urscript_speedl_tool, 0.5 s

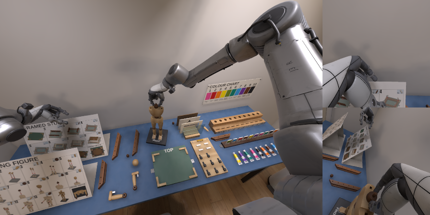R -29 465 540, 0 100 -1, -96 1 29, 9, tips 16 32 134, 17 68 135, 7 48 71, -11 45 62. L -506 463 430, 51 82 27, 49 -2 -87, 34, tips 13 -16 134, 17 -86 136, 7 -47 80, -11 -43 71. Base. Head -13 42. Camera 804, 0 67 74, 100 0 0

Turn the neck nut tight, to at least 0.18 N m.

speedl(in_tool([0.001, 0.001, 0.001, -0.01, 0.00, 1.42]), a=5) # right
rq_move(255) # right
set_thumb([0.000, 0.000, 0.000]) # right
set_index([0.000, 0.000, 0.000]) # right
set_middle([0.000, 0.002, -0.004]) # right
set_ring([0.000, 0.003, -0.003]) # right
speedl(in_tool([-0.001, 0.000, 0.000, 0.00, 0.00, 0.00]), a=5) # left
rq_move(170) # left
set_thumb([0.000, 0.000, 0.000]) # left
set_index([0.000, 0.000, 0.000]) # left
set_middle([0.000, 0.000, 0.000]) # left
set_ring([0.000, 0.000, 0.000]) # left
set_base([0.000, 0.000, 0.000])
set_head([0.00, 0.00])
